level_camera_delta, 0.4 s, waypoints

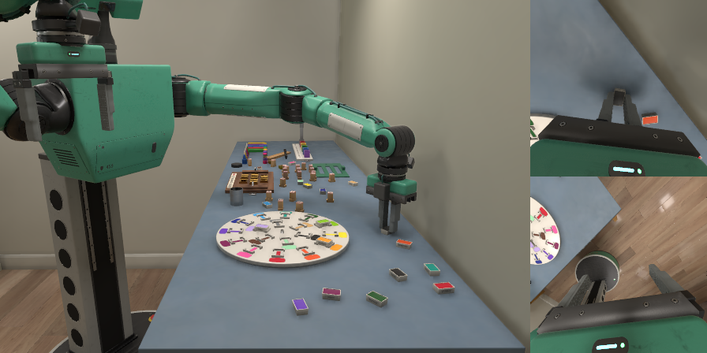R -294 77 606, 0 100 0, -53 0 -85, 110. L 298 367 913, 0 100 0, 59 0 -81, 19. Base. Camera 387, 0 25 97, 100 1 0

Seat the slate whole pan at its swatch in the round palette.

R500500500500500500500 L496456500500500501494 B500500500
